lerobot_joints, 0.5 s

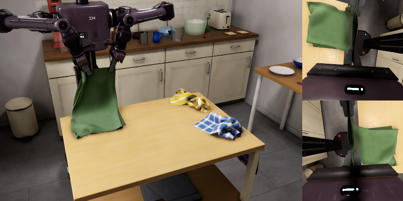R joints 106 44 -100 124 -65 24 87, 353 -51 1064, -17 34 -92, 98 0 -18, 6. L joints 105 48 -99 125 -68 24 84, 352 74 1065, -18 -34 -92, -98 0 19, 5. Torso joints 787. Base. Camera 1718 -237 1597, -82 33 -47, 37 93 0
{"right_j1.pos": 106.4, "right_j2.pos": 43.7, "right_j3.pos": -100.0, "right_j4.pos": 123.6, "right_j5.pos": -65.4, "right_j6.pos": 23.5, "right_j7.pos": 86.8, "right_grip.pos": 5, "left_j1.pos": 105.2, "left_j2.pos": 48.3, "left_j3.pos": -98.5, "left_j4.pos": 124.7, "left_j5.pos": -68.2, "left_j6.pos": 24.3, "left_j7.pos": 83.6, "left_grip.pos": 4, "t1.pos": 787.3, "forward.pos": 0.0, "left.pos": 0.0, "turn_left.pos": 0.0}

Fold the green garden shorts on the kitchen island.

{"right_j1.pos": 102.6, "right_j2.pos": 37.5, "right_j3.pos": -105.9, "right_j4.pos": 108.3, "right_j5.pos": -63.7, "right_j6.pos": 25.9, "right_j7.pos": 76.7, "right_grip.pos": 5, "left_j1.pos": 101.4, "left_j2.pos": 41.4, "left_j3.pos": -104.5, "left_j4.pos": 109.2, "left_j5.pos": -66.0, "left_j6.pos": 25.8, "left_j7.pos": 73.8, "left_grip.pos": 0, "t1.pos": 786.6, "forward.pos": 0.2, "left.pos": 0.2, "turn_left.pos": 0.0}
